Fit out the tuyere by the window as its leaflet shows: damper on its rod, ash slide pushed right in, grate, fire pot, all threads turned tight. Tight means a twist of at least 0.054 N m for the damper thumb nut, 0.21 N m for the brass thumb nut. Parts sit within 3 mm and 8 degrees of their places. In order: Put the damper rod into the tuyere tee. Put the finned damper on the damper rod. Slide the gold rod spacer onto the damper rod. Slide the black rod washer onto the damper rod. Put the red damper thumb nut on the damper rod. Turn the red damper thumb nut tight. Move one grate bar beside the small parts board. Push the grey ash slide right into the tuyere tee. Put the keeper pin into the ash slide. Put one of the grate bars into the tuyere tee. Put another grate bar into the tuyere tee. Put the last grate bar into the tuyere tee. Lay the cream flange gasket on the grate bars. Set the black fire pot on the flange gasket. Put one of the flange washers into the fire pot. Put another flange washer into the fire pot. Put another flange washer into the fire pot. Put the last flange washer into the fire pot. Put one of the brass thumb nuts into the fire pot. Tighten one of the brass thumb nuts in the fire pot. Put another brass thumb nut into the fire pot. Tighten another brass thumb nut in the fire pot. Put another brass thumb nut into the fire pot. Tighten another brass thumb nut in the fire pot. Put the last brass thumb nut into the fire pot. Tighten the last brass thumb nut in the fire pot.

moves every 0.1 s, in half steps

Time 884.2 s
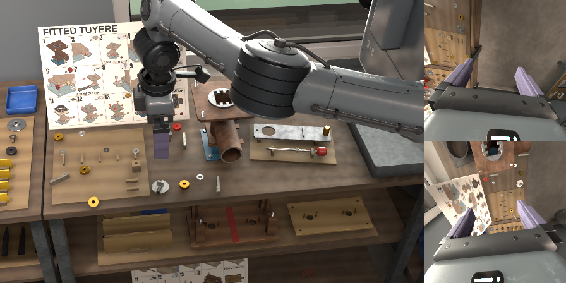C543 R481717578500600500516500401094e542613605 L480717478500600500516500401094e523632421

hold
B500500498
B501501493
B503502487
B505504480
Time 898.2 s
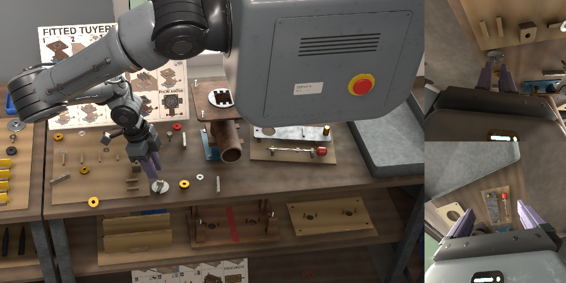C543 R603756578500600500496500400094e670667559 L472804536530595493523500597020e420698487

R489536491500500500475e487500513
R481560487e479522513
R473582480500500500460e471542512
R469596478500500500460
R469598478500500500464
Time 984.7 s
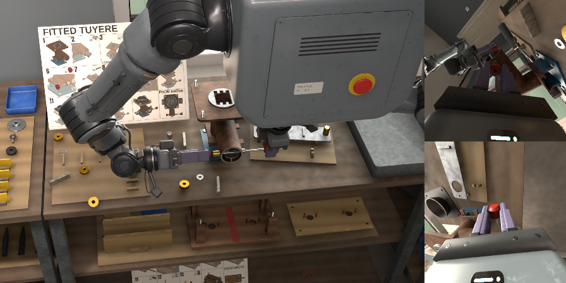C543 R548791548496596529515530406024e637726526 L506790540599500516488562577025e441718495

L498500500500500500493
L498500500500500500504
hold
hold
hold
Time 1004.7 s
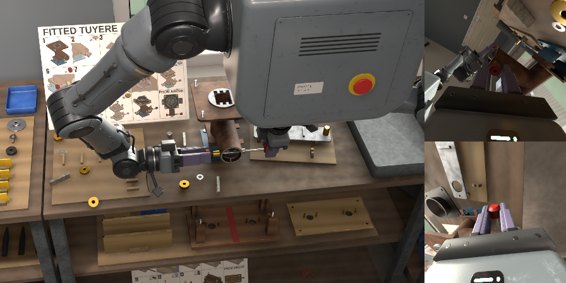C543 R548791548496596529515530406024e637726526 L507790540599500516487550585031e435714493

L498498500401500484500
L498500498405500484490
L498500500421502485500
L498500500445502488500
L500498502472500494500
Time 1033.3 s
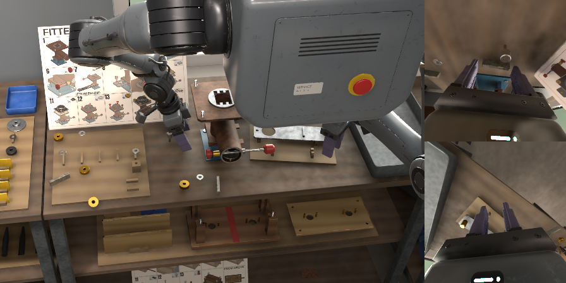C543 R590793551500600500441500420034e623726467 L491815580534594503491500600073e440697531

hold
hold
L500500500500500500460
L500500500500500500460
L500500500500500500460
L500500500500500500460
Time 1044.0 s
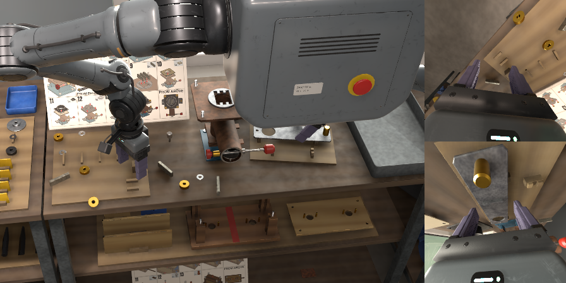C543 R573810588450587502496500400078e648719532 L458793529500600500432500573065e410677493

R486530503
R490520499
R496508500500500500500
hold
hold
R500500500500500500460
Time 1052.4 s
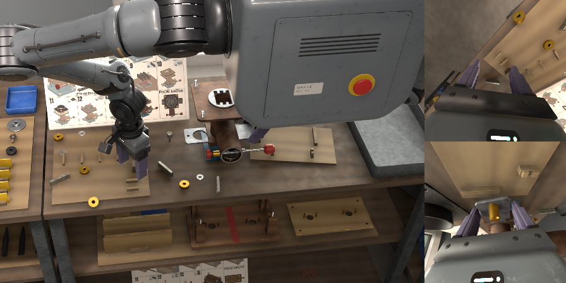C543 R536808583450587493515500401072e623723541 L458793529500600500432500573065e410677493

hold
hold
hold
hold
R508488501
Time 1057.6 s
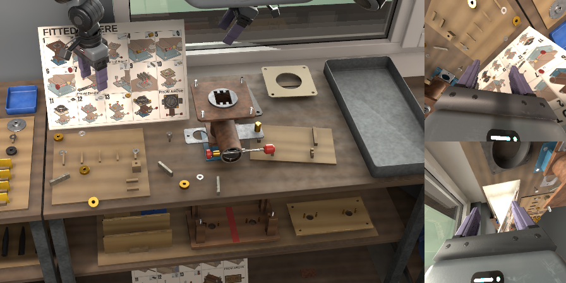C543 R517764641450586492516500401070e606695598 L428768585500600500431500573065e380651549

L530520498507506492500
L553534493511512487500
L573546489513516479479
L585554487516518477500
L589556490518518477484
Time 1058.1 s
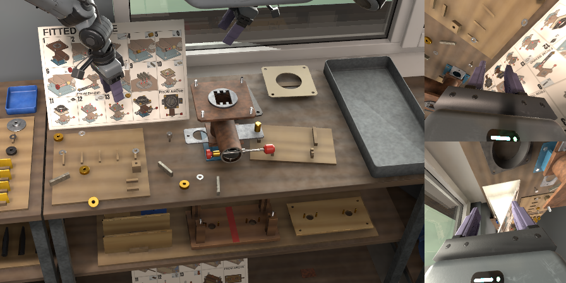C543 R517764642450586492516500401070e606695598 L444778583515598509440502580041e383659548

L589558488518518475500
L587556488518518475500e532554508
L581552489516516477500
L575548491513514481500
L565546492513514483500
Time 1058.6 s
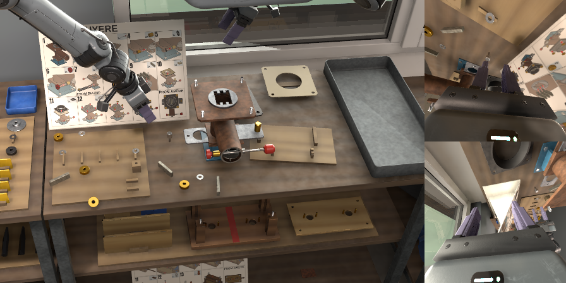C543 R517764642450586492516500401070e606695598 L467793579538591518454502589032e392674550

L554542496511512487500
L536532500507506492500
L522522501
L508512503
hold
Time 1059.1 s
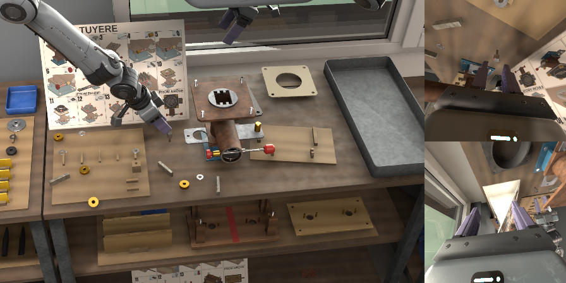C543 R517764642450586492516500401070e606695598 L476801579545587520459500591032e399682551

L498500500500500500500
hold
hold
hold
hold
L504512502
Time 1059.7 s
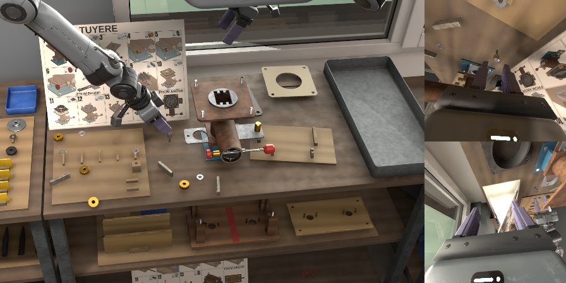C543 R517764642450586492516500401070e606695598 L476802579545587520459500591032e398682551

L512524507
L519532509
L519534509
L515528509
L510518507
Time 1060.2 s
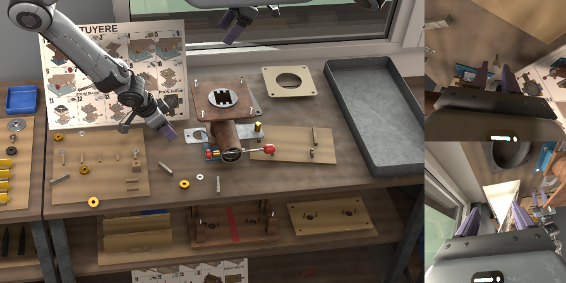C543 R517764642450586492516500401070e606695598 L480810581546587520459500591032e405688553

L504510502
hold
hold
L500498500500500498468
hold
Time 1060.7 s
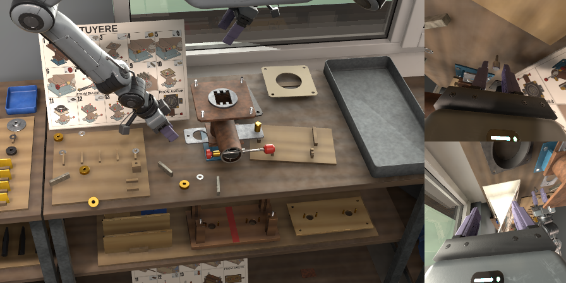C543 R517764642450586492516500401070e606695598 L481811581546586520459500591032e406689553

L498500500
hold
hold
hold
hold
hold
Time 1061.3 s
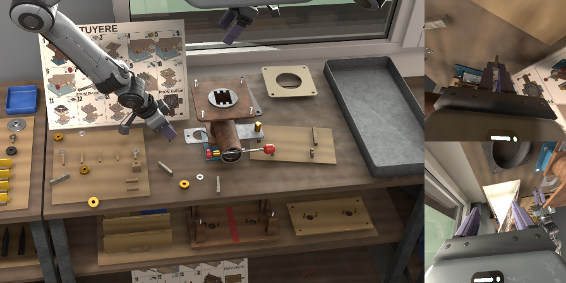C543 R517764642450586492516500401070e606695598 L480810581546586520459500591015e406689553

L500484500e490490507
L502468500500498502500
L510458499500492500500
L525454492500484500500
L539452488500474500500
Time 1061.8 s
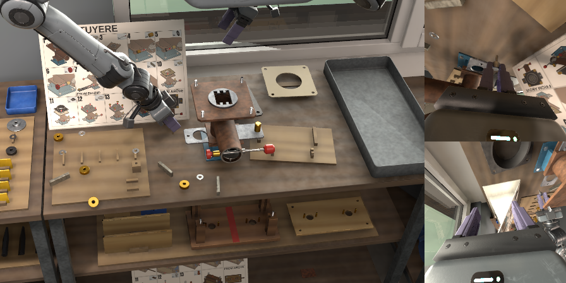C543 R517764642450586492516500401070e606695598 L484800580543587524451500587015e402685551

L547454489500468498500
L549464487500466498500
L545476487502470500500
L529500492502482500500
L510518497500492500500
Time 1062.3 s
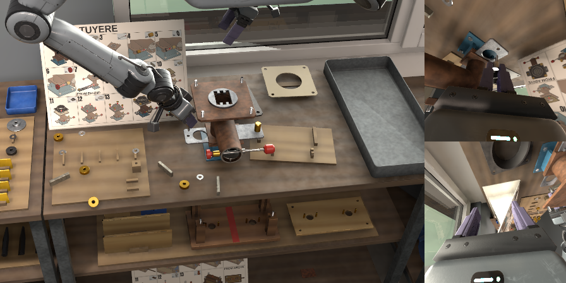C543 R517764642450586492516500401070e606695598 L494795577537586535431500573015e406690544

L500514502
hold
hold
L502502498
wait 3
L502510498
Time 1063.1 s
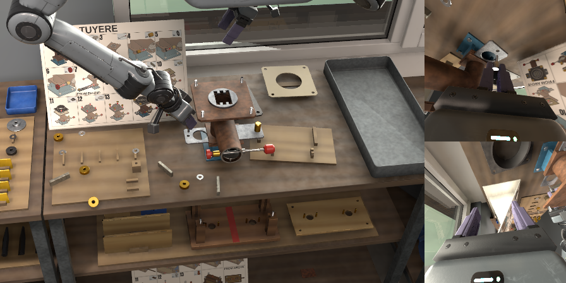C543 R517764642450586492516500401070e606695598 L494796577538586534431501573015e407690544

L502518498
L500524498e514510507
L498530500
L508522501
L500520500
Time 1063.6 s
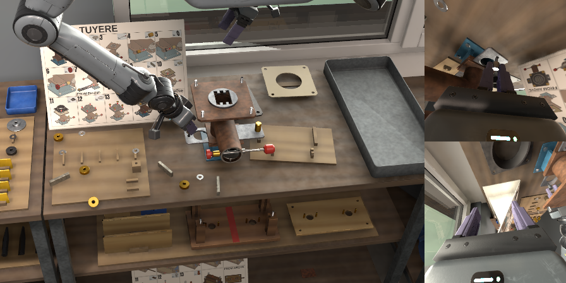C543 R517764642450586492516500401070e606695598 L494801577537586535431500573015e409692545

L498522500
L500520500
L500512500
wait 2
L500502500500500500510
L500502500500500500508
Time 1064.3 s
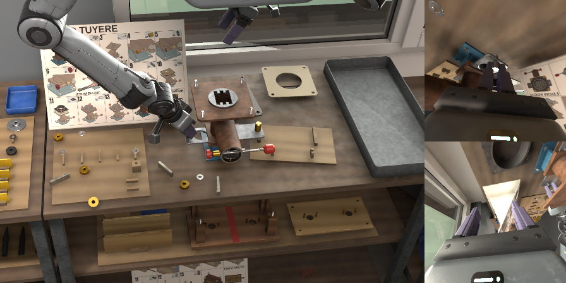C543 R517764642450586492516500401070e606695598 L494805577537586535431500572015e412694545

hold
hold
hold
hold
hold
hold
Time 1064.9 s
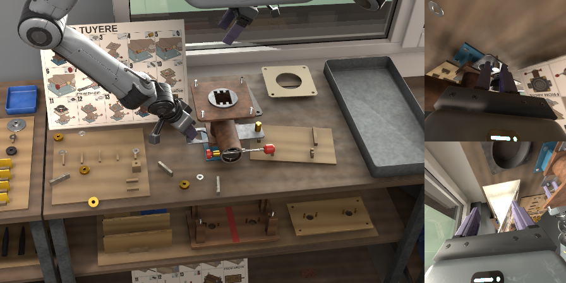C543 R517764642450586492516500401070e606695598 L494805577537586535431500572023e412694545

L494486496
L485476489498498500500
L469476482496492502500
L459482479494484502500
L453490477492478499500
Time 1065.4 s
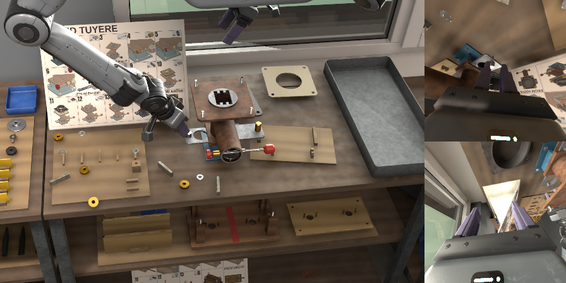C543 R517764642450586492516500401070e606695598 L488800574534588534427502568023e406690541

L450494475490476499512
L442496472490472501500e473476480
L436498472488470501522
L434500472488468501500
L432500470488466501517
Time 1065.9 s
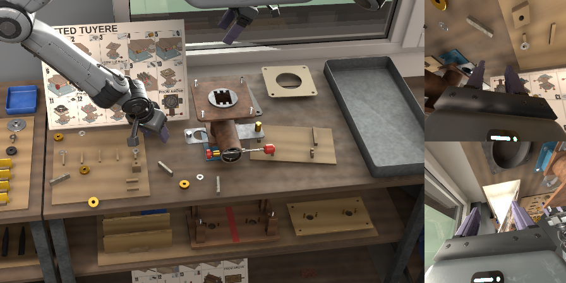C543 R517764642450586492516500401070e606695598 L470799565523592532409508542050e398683535

L432500468486466499500
L432500470486468499506
L432500470488468501500
L432500468488466501507
L432500468486466501500e479470491
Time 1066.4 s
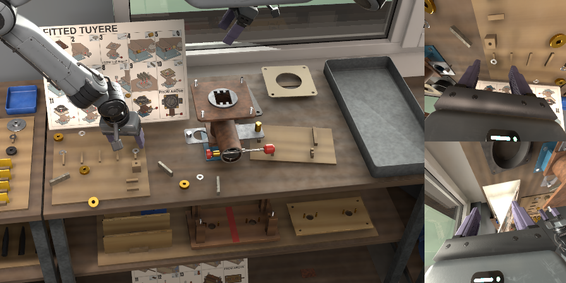C543 R517764642450586492516500401070e606695598 L450799557513596526401511509064e392675529

L432500468486468501507e478470495
L432500470486466501500e480470493
L432500466486466501503
L432500468488468501500
L432500468486468501500
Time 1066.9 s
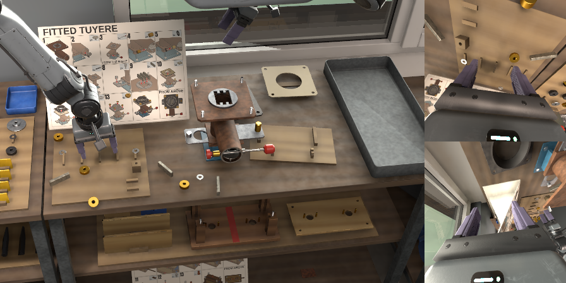C543 R517764642450586492516500401070e606695598 L431799548505599516403509476074e387667526

L432500468486466501500
L434502466486466499500
L434502466486466499500
L434504470488468501500
L440508470488470501500
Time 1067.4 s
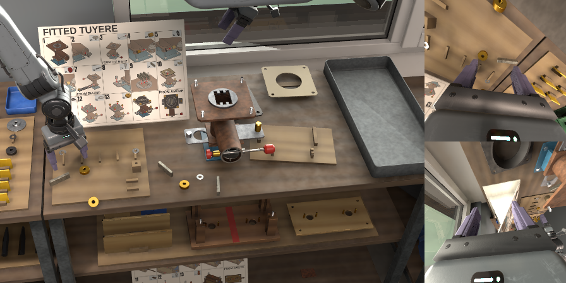C543 R517764642450586492516500401070e606695598 L412800539501600505416503446074e383660525

L450512473488474501500
L467518484492484501500
L488522493498494500500
L500514498
hold
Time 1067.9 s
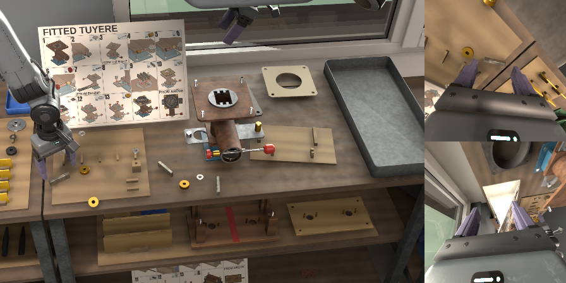C543 R517764642450586492516500401070e606695598 L407804536500600500422500437074e384662525

hold
hold
hold
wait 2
L498512502
L498526502500502500500
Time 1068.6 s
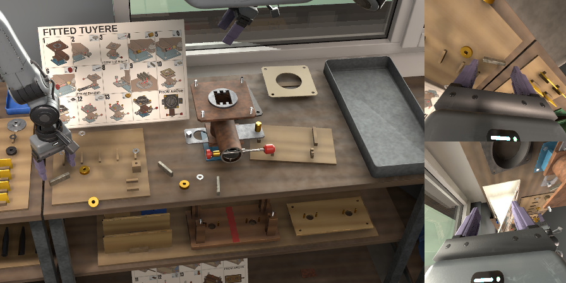C543 R517764642450586492516500401070e606695598 L406805536500600500422500437074e385662525

L502538502498504500500e515532513
L502540502498506500500e519536515
L500532502
L500522498
hold
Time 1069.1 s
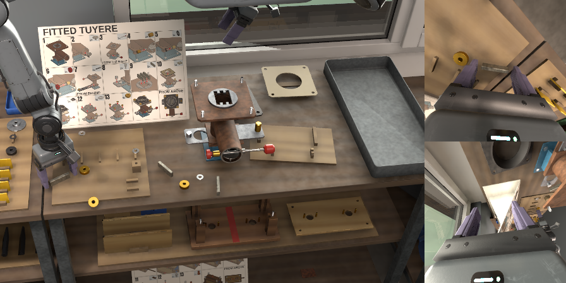C543 R517764642450586492516500401070e606694598 L406814537501600499420500440074e389670527

L500502500
L498500500500500502460
L500500500500500500460
L502500500500500500460
hold
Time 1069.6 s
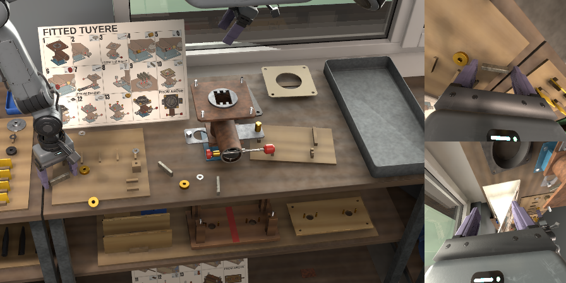C543 R517764642450586492516500401070e606694598 L406814537500600499420500440071e389671527

L500500500
L500500500500500500460
L500500500500500500490
L500500500500500500490
L500500500500500500490
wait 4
L500486500
L502470500
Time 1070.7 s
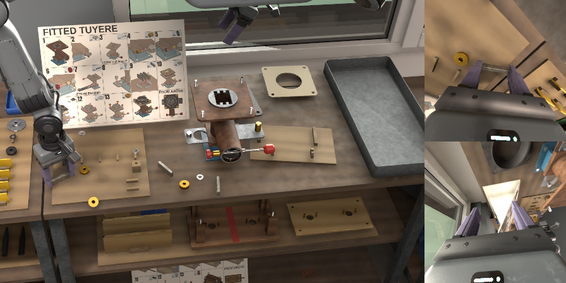C543 R517764642450586492516500401070e606694598 L407813537500600499420500440057e389670527

L512460501500496500500
L528458502500492500500
L540460503500490500500
L546460503500488500500
L560454502500482498500
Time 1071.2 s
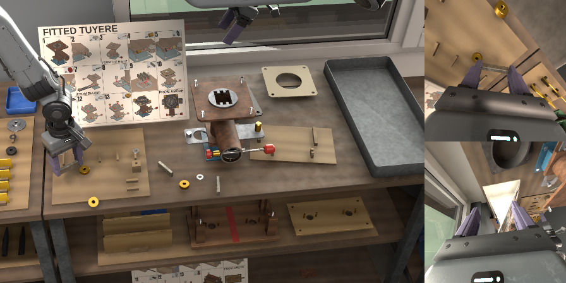C543 R517764642450586492516500401070e606694598 L413803537500600499424499435057e384662525

L572446503500478498500
L580442505500478500500
L584442505500478500500
L586444504500476500500e500502500
L586446506500476500500e504510502
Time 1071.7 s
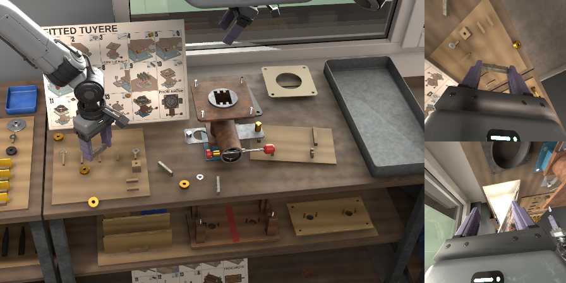C543 R517764642450586492516500401070e606695598 L437786538500600499441499419057e383659524

L588448508500478500500e508518499
L592450506500480500500e514528497
L594454506500480500500e522538497
L594458508500480500500
L596464510500482500500
